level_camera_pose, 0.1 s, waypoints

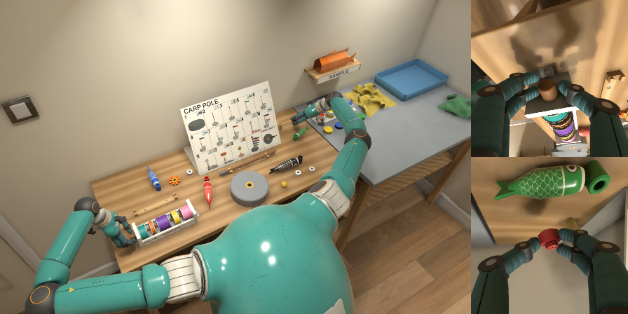R 296 1086 1267, -56 75 34, -66 -15 -74, 21, tips 0 -20 145, 12 20 147, -12 17 146. L -380 1105 643, 32 94 14, -21 -8 98, 24, tips 0 20 146, 12 -21 147, -12 -21 147. Base. Camera 1151, 0 73 68, 100 0 0
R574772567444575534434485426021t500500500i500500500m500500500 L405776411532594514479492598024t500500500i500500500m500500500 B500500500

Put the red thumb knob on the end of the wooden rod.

R576767563451583526440490421006t500504499i500493498m500499500 L405776411532594514480492598016t500494500i500505500m500500499 B500499500
